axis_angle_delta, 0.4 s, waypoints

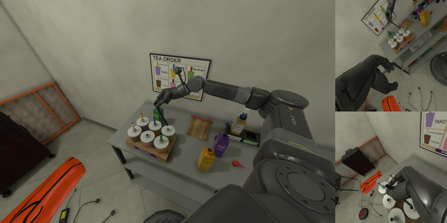R 501 -228 313, -3 81 -59, 97 -11 -19, 0, tips 15 36 124, 16 56 126, 7 45 65, -10 42 58, -22 41 52. L 350 313 379, 0 0 -100, -50 87 0, 37, tips 15 -20 124, 24 -73 125, 7 -73 125, -10 -40 66, -22 -39 60. Base. Head -30 40. Camera 67 -42 662, 66 -38 -65, -50 -87 0

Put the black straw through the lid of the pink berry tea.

right position: -1.2 5.8 2.1; rotation: 0.80 -0.50 0.32 17.6; thumb: 0.1 0.7 -0.2; index: 0.1 -0.7 -0.2; middle: 0.0 0.0 0.0; ring: 0.1 0.0 0.1; little: 0.0 0.0 0.0
left position: 0.0 0.0 0.0; rotation: -0.82 0.57 0.06 0.1; gripper: 3.7; thumb: 0.0 0.0 0.0; index: 0.0 0.0 0.0; ring: 0.0 0.0 0.0; little: 0.0 0.0 0.0
base: 0.0 0.0 0.0
